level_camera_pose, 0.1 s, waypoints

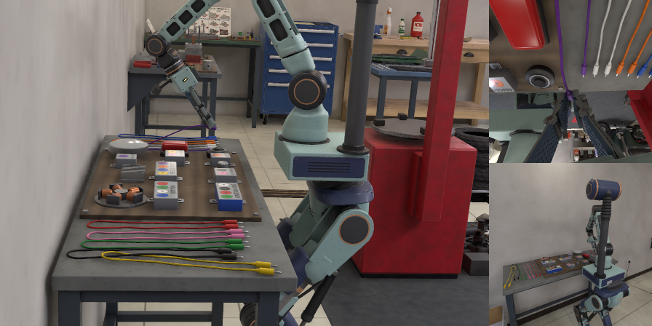R -86 443 2166, 57 82 5, -28 14 95, 10. Base. Camera 548, 1 25 97, 100 -5 0
R478611791557582505472514595010 B500500500

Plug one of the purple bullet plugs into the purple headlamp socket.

R475606788553585503467518593000
